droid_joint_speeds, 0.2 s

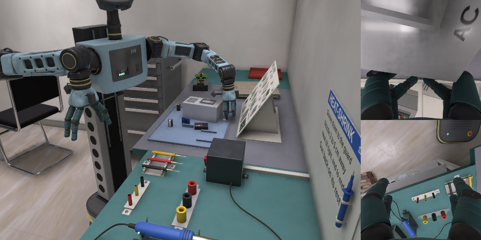R joints 13 100 -2 111 -76 97 111, 380 -424 219, 0 0 -100, 0 100 0, 112, tips 19 -66 131, 19 66 131, -19 66 131, -19 -66 131. L joints 71 61 -82 97 73 -78 -30, 510 317 31, 12 5 -99, -38 92 0, 38, tips 19 27 131, 19 -27 131, -19 -14 128, -19 12 128. Torso joints 655. Base. Camera 1098 -873 602, -55 72 -42, 80 60 -2

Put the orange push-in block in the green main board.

[0.01, 0.00, -0.01, 0.00, 0.00, 0.00, 0.00, 0.00, 0.000, 0.000, 0.000, 0.000, 0.000, 0.000, 0.000, 0.000, 0.000, 0.000, 0.000, 0.000, 0.12, 0.04, 0.08, 0.09, 0.09, -0.19, 0.00, 0.79, 0.000, 0.005, 0.002, 0.000, -0.001, 0.000, 0.000, -0.004, -0.001, 0.000, 0.004, -0.001, 0.000, 0.000, 0.000, 0.00]
